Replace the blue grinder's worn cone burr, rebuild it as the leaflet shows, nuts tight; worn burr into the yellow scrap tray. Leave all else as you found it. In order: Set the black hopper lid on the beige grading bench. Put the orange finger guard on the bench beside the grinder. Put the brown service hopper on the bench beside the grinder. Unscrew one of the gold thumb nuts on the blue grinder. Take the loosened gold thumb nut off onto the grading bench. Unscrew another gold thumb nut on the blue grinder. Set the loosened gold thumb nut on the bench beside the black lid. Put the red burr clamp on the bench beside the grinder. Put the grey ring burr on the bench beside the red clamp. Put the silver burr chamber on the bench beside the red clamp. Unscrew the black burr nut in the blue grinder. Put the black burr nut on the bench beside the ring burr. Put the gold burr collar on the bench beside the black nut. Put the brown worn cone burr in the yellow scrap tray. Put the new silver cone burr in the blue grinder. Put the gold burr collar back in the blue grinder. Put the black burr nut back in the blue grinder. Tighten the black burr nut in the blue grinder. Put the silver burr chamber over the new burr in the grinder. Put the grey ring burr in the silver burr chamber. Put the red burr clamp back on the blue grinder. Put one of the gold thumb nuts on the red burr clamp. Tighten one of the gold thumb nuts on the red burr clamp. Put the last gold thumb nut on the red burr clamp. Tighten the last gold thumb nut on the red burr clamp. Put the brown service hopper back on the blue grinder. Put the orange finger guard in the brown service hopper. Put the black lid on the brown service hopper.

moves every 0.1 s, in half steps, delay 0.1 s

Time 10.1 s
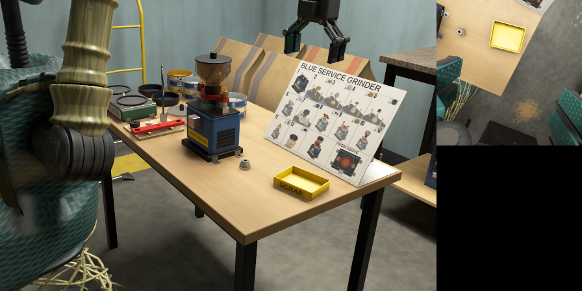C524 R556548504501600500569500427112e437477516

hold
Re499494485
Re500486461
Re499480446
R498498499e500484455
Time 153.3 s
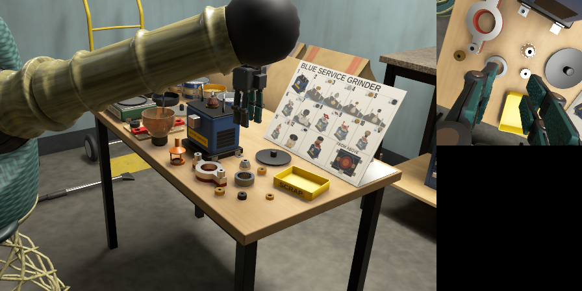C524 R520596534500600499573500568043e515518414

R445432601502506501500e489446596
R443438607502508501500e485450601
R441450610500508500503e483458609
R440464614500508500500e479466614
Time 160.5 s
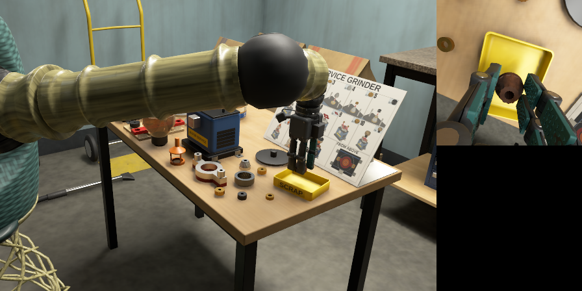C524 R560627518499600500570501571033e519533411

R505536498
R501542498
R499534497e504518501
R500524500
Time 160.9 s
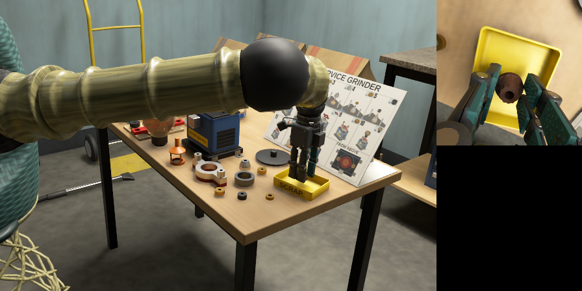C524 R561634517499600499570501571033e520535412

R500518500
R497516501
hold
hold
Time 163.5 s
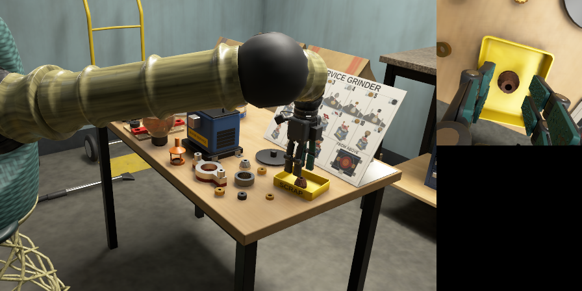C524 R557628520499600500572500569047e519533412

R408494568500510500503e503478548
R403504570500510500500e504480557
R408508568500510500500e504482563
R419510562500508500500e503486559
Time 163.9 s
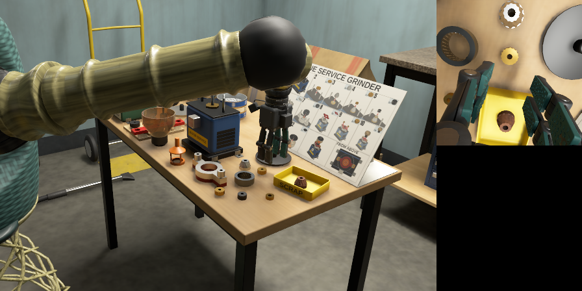C524 R539626534500600499577500564050e520528422

R432510549501508503500
R451508533501508503500
R473506520502508501500
R488502508
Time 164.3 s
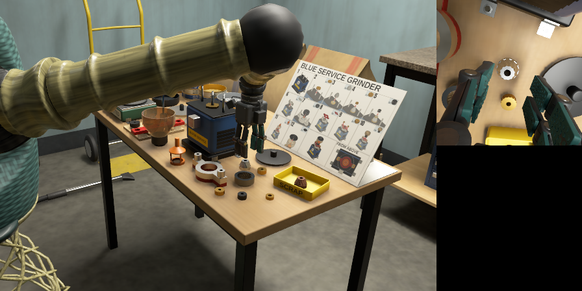C524 R524628545500600499581500558050e520526434

hold
hold
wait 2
R500500500
hold
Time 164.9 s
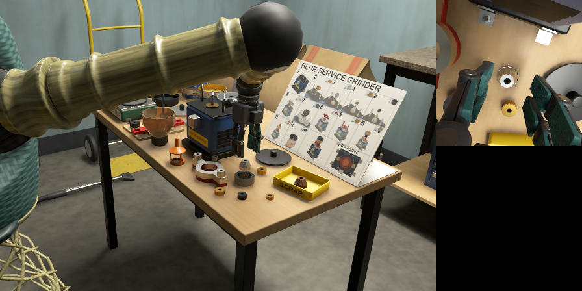C524 R523628546500600500582500557050e520525435

R500500500
R500500500
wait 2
R499516497
R498530493
R500536496e505520504
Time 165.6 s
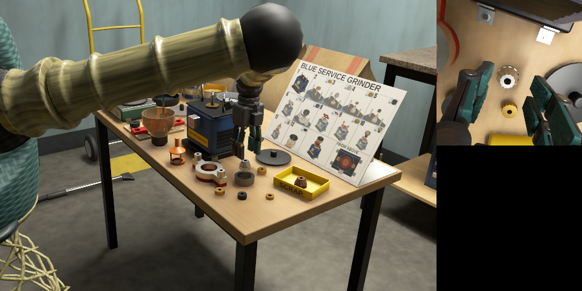C524 R523631545500600500582500557050e520526435

R501534498e505518504
R500532500e504514506
R497526501e504512508
R498516499
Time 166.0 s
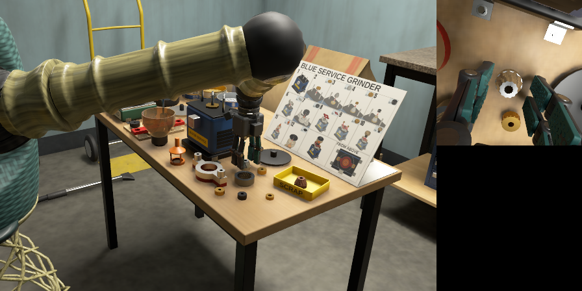C524 R523638545500600500582500557050e521529436

hold
hold
R497498501500500500479
hold
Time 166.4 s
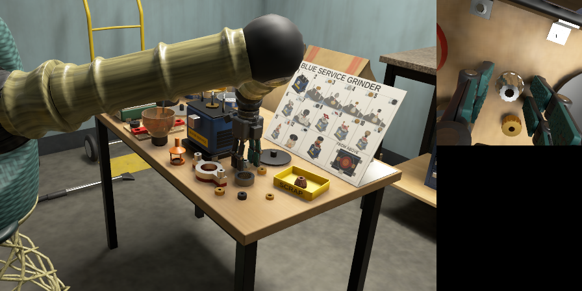C524 R523639545500600500582500557050e522530436

hold
hold
hold
hold
R500480500
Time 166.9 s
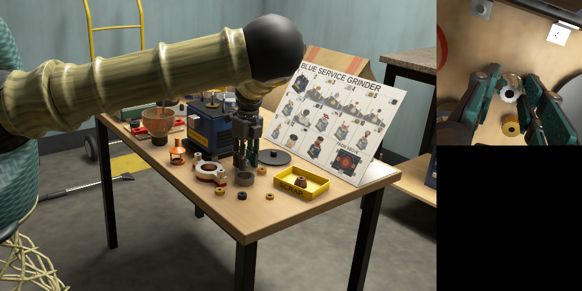C524 R523639545500600500582500557034e522530436

R500454500
R497420503e490468486
R493394506e487462482
R492376510e484454485
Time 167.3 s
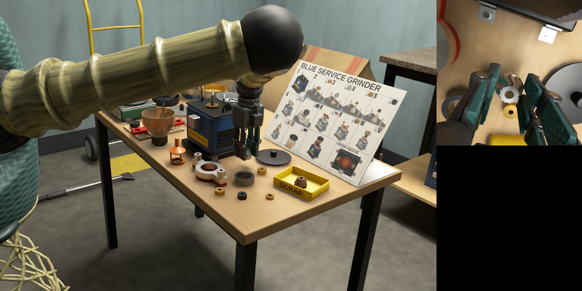C524 R523627545500600500582500557033e520526434

R488368515e481448493
R480368525e481448506
R472372534e480446520
R462380550498500499500e477444538
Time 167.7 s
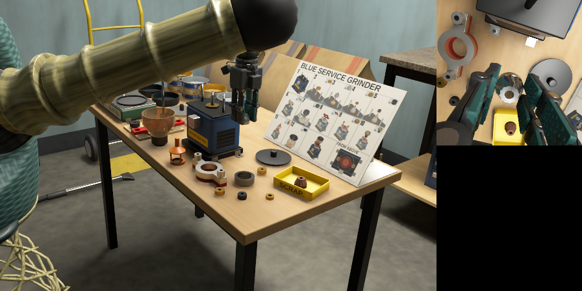C524 R520599549500600501582500557033e517516432

R453392563e477446555
R438422579e476452574
R429450591e477460590
R427492592e481478595
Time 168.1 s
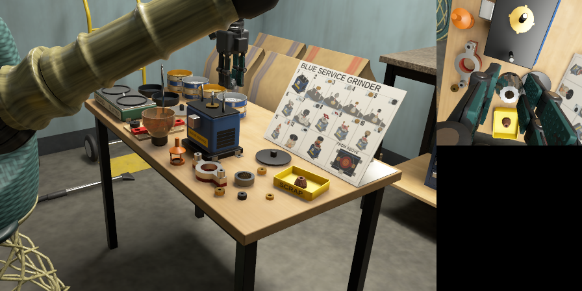C524 R508579564500600499582500557033e512504443

R437526581e487496587
R459542553502502501500e495508560
R482536525
R493520506
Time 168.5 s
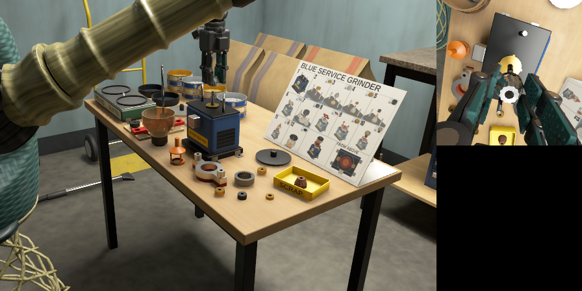C524 R497584579500600499583501556033e508502461

hold
hold
hold
R499510502
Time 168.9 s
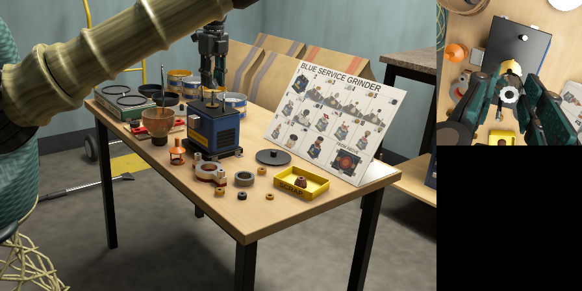C524 R497586579500600500583500556033e509502462

R497518503
R497522503
R500518500
hold
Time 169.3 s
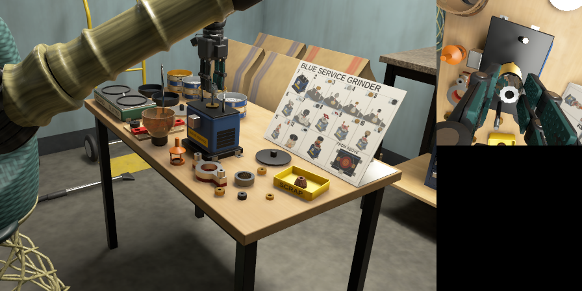C524 R496589580500600500583500556033e509503464

R498502499
hold
hold
R500514500
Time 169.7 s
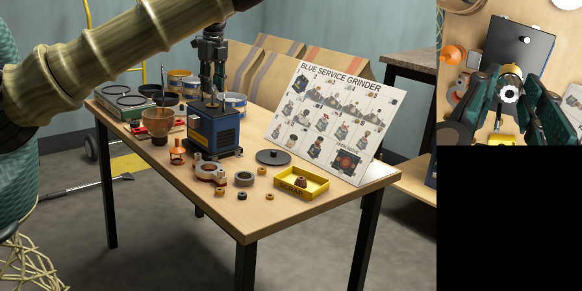C524 R496590579500600500583500556033e509504464

R500530500e509518505
R499540502
R497542501
R497534501
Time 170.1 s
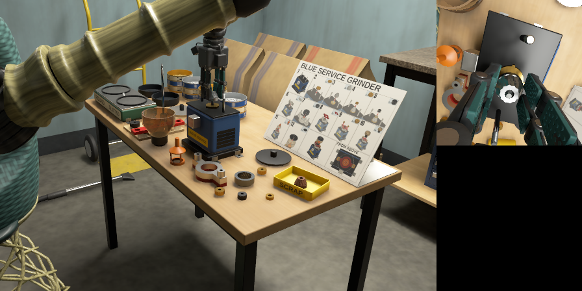C524 R497597579500600500583500556033e510506465

R497522501
R497510501
R497508501
hold
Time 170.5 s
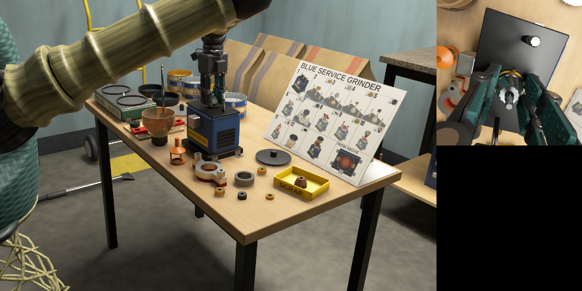C524 R497600579500600500583500556033e511508466

hold
R499500502500500500500
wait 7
R499500502500500500517
hold
hold
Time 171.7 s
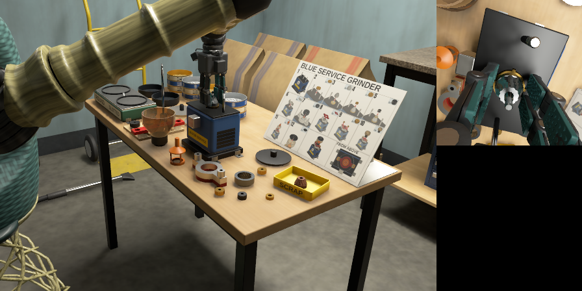C524 R497600580500600500583500556049e511507466

hold
R499496497
R498484499
R501466498499498502500
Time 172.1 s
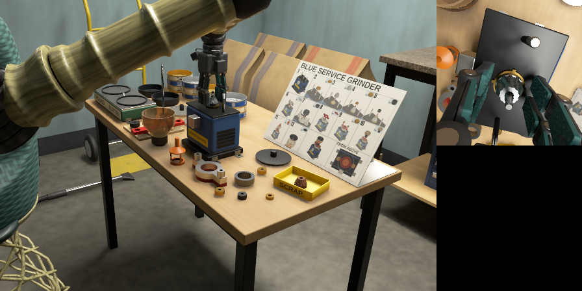C524 R496600579500600500583500556050e511507466

R504436491500496500500e494480476
R511414476500494500497e494474459
R525414450500492500500e499476435
R539434425500492500494e504488414
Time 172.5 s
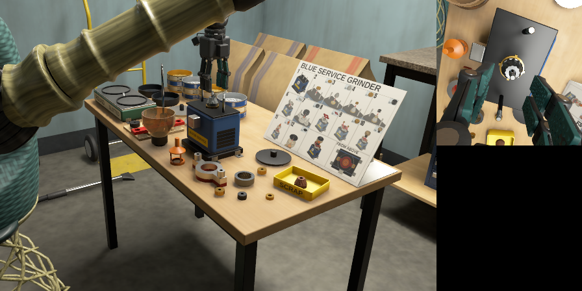C524 R498585576500600500581500559047e510503460

R550474406500492500500e512508400
R556508397497492501500e517526397
R556532395497492501500e517536397
R553548398498492499497e515542399
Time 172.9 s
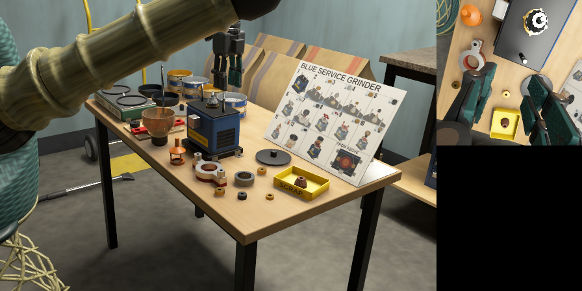C524 R509581555500600500577500564044e512504439

R550558401498492499500e512548406
R550564408500494500500e508552409
R549570409500494500500e506554417
R546572412498494499495e502554420
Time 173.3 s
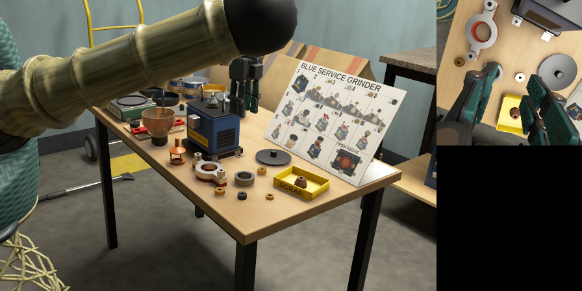C524 R520594534500600501573500568041e514515418

R545576414498494499500e500556425
R544580418498494499500e497556428
R542584422498494499500e495554434
R539586425500494500500e493554440
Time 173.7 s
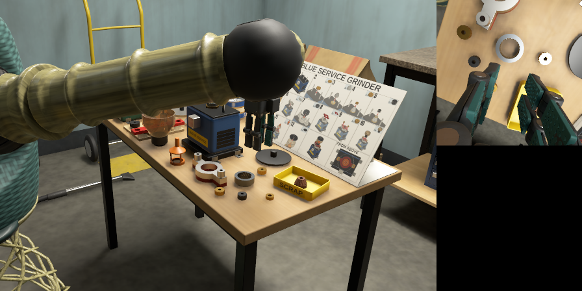C524 R530612515500600500570500572036e514527401

R533584435500492500500e493548450
R525578450499492497500e496540466
R516558470499494497500
R507538486500496500500
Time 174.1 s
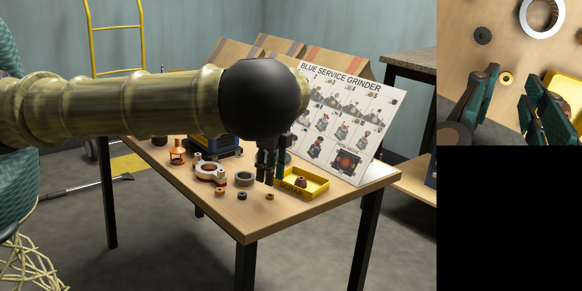C524 R537630502500600500566501575036e513537390

R502516494
hold
hold
hold
hold
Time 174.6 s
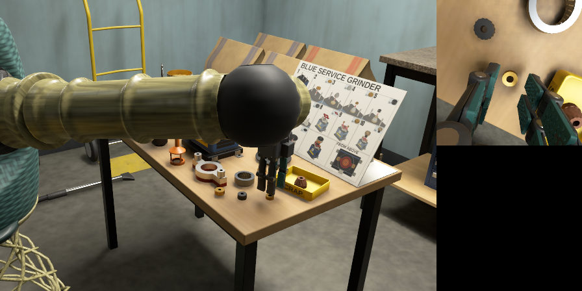C524 R537633501500600500565500576036e513539389

R499514502
R499528504
R499532502
R497526501
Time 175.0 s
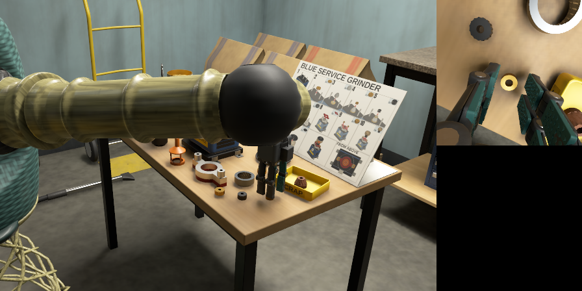C524 R537637501500600500565501576036e513540390

R497514501
hold
hold
R498498499500500500480
hold
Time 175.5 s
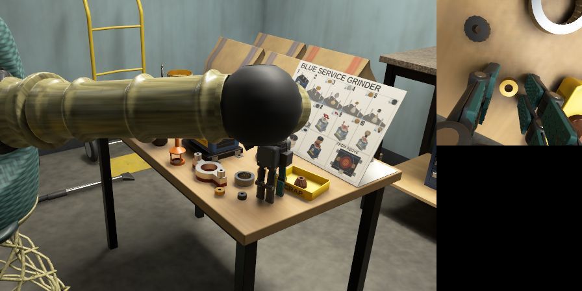C524 R537640501500600500565500576036e514540391

hold
hold
hold
hold
R499480502
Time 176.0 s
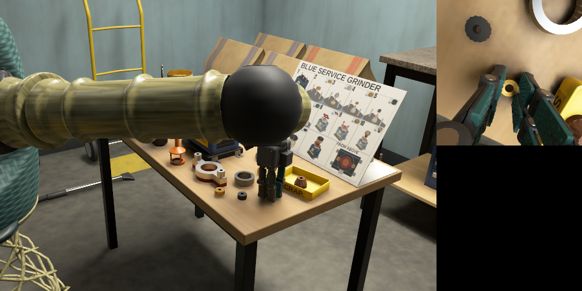C524 R537640501499600500565501576020e514540391

R497458507500502500500
R487430523500506500500e498478506
R476410542498508499500e502468522
R465400564498508499500e506454541
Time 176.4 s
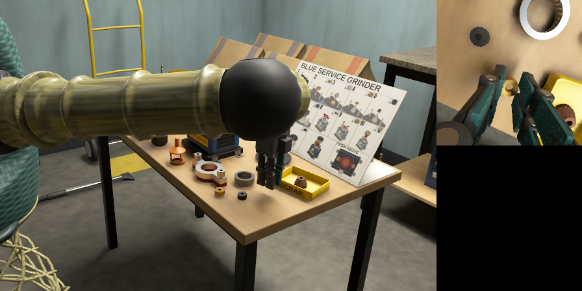C524 R536629504500600500567500574020e513538391

R458402578500508500500
R453408585500506500500
R452412587500506500500
R451416591499508502500e503444582
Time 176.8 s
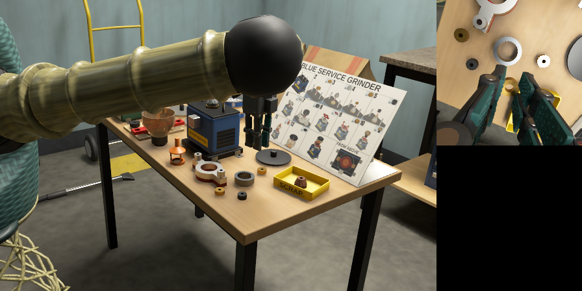C524 R527608521500600500571500570020e515526403

R450420594499508502500e500446585
R448426598500506500500e496446590
R448428600502506501500e491446593
R445434601502506501500e488450596
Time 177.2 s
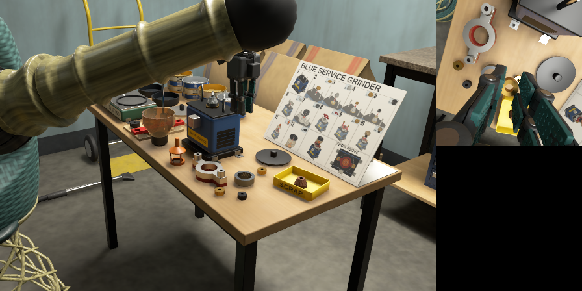C524 R516591542500600499575501566020e514513422

R444440605502506501500e484454601
R442452609500508500500e481460606
R442466609500510500500e478466609
R449496596502510501500e481482595
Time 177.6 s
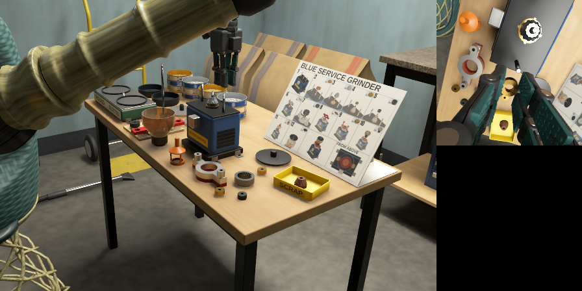C524 R504579565500600499578501562020e511503444

R459524574503510499500e488498577
R478538543503508499500
R491538518502504501500
R497522503502502501500
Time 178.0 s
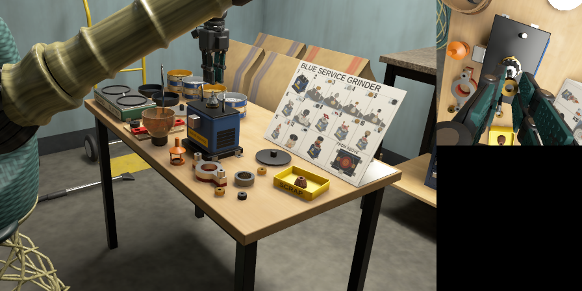C524 R497584579500600499582501557020e508501462

R501508498
hold
R500500500
hold
R500508500
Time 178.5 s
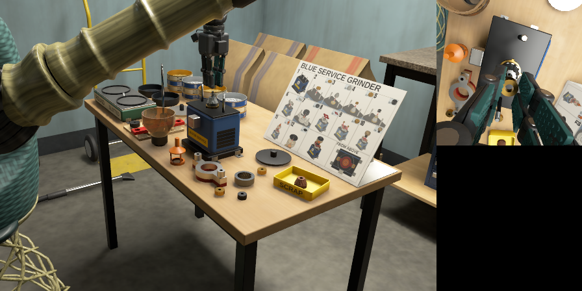C524 R497586579500600500583500556020e509502463

R498516499
R497518501
R499518502
R500522500
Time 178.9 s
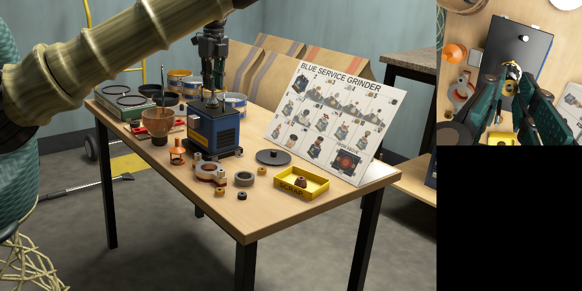C524 R497588579500600500583500556020e509503463

R498526499e507514503
R498522499
R500516500
hold
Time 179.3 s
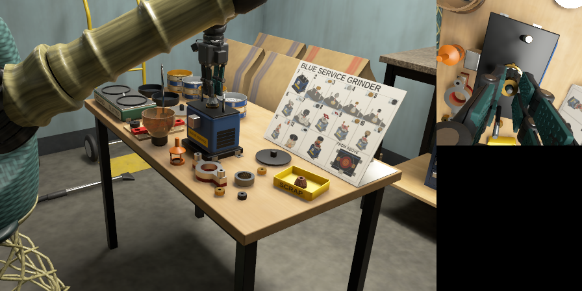C524 R497594579500600500583500556020e510505464

hold
R500500500
hold
hold
